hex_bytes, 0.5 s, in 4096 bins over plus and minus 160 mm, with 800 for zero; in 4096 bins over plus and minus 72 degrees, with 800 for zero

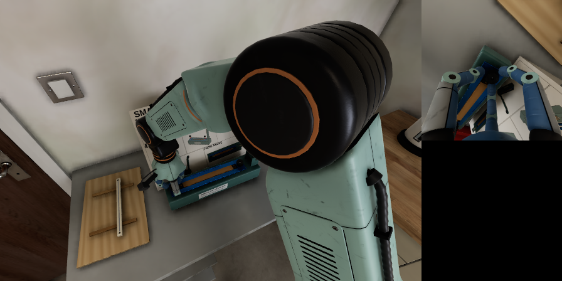R -122 546 338, 1 100 0, -44 1 90, 31, tips 0 -23 147, 20 11 147, -20 12 147. Base. Camera 635, 0 71 71, 100 0 0

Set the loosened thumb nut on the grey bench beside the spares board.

80F8028017FD808E95DC38008418007BF7D88018427D9801800800800
